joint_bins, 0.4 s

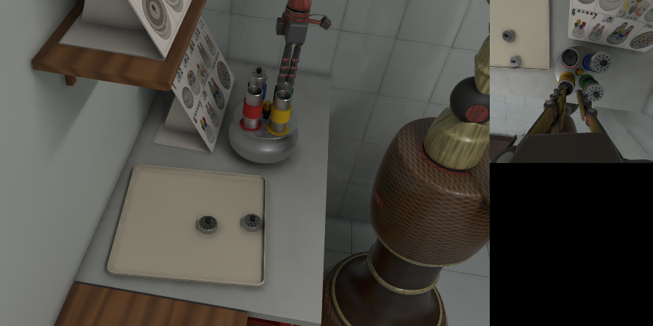R joints 23 -2 28 94 0 59 -18, 503 -200 315, 1 -1 -100, -9 -100 1, 24. Torso joints 251. Camera 883 1023 1168, -17 -70 -69, -98 15 9

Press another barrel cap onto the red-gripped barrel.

96 137 136 129 128 111 164 66 128
